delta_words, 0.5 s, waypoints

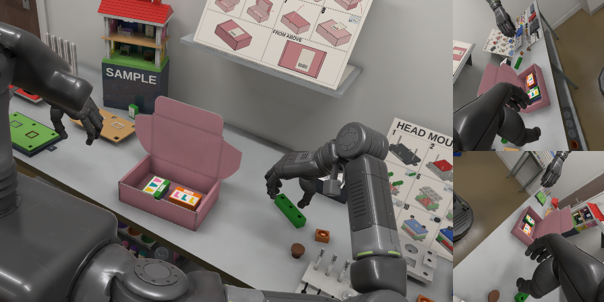R 210 586 679, 8 98 16, -90 0 44, 46, tips 15 17 124, 21 78 126, 4 78 126, -13 78 122, -27 80 109. L -279 586 823, 2 98 17, -99 0 12, 46, tips 15 -16 125, 21 -77 126, 4 -77 126, -12 -78 122, -28 -80 109. Base. Camera 793, 7 58 81, 99 -13 0

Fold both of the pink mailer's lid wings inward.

R left 45 down 4 away 84 tipaway 17 ccw 33 tipleft 1 close 4t500501500i500498500m500497499r500498500l500498500 L right 45 down 4 away 71 tipaway 12 cw 39 tipright 11 close 4t500498500i500501500m500501500r500502500l500502500 B500500500
